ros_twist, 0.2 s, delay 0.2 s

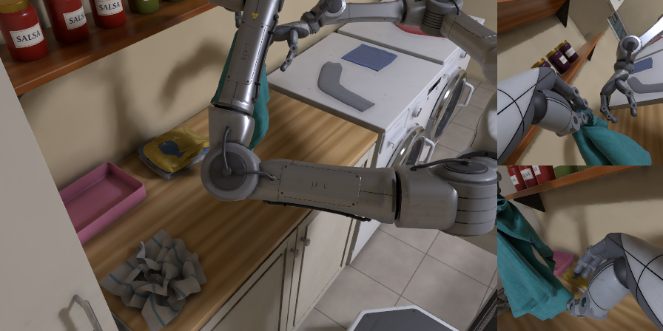R 693 -59 332, -19 72 -66, 94 33 9, 44, tips 14 20 134, 25 81 135, 7 81 135, -11 82 132. L 672 71 494, 19 -31 -93, -49 79 -37, 0, tips 19 -53 131, 28 -61 137, 6 -60 136, -11 -52 131. Base. Camera 65 828 915, 47 -58 -67, -78 -63 0

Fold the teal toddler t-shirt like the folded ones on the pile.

right_twist: {linear: {x: 0.000, y: 0.000, z: 0.000}, angular: {x: 0.00, y: 0.00, z: 0.00}}
right_gripper: {position: 0.044}
right_thumb: {thumb_x: 0.000, thumb_y: 0.000, thumb_z: 0.000}
right_index: {index_x: 0.000, index_y: 0.000, index_z: 0.000}
right_middle: {middle_x: 0.000, middle_y: 0.000, middle_z: 0.000}
right_ring: {ring_x: 0.000, ring_y: 0.000, ring_z: 0.000}
left_twist: {linear: {x: 0.016, y: 0.006, z: 0.001}, angular: {x: 0.02, y: -0.03, z: -0.38}}
left_gripper: {position: 0.000}
left_thumb: {thumb_x: 0.000, thumb_y: 0.000, thumb_z: 0.000}
left_index: {index_x: 0.000, index_y: 0.000, index_z: 0.000}
left_middle: {middle_x: 0.000, middle_y: 0.000, middle_z: 0.000}
left_ring: {ring_x: 0.000, ring_y: 0.000, ring_z: 0.000}
cmd_vel: {linear: {x: 0.000, y: 0.000}, angular: {z: 0.00}}
